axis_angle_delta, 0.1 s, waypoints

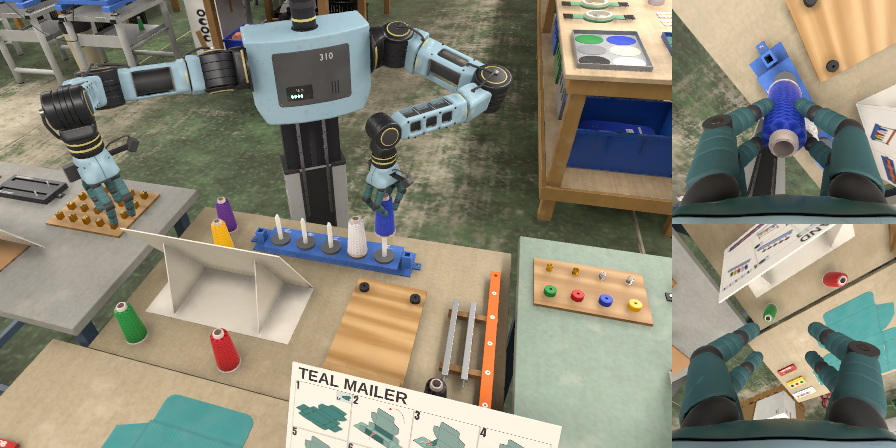R 435 -481 410, 0 0 -100, 86 51 0, 49, tips 19 -33 131, 19 33 131, -19 33 131, -19 -33 131. L 348 117 208, 1 1 -100, 46 -89 -1, 20, tips 19 18 129, 19 -18 130, -19 -19 130, -19 19 130. Base. Camera 1283 -170 968, -76 13 -64, 22 97 -7

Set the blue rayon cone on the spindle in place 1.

right position: 0.1 0.1 0.0; rotation: 0.13 0.59 0.80 0.5; gripper: 4.9; thumb: 0.0 0.0 0.0; index: 0.0 0.0 0.0; middle: 0.0 0.0 0.0; ring: 0.0 0.0 0.0
left position: 0.0 0.1 -5.5; rotation: -0.47 0.36 0.81 0.9; gripper: 0.6; thumb: 0.0 -1.5 -0.7; index: 0.0 2.7 -1.3; middle: 0.0 2.5 -1.2; ring: 0.0 -2.6 -1.2
base: 0.0 0.0 0.1
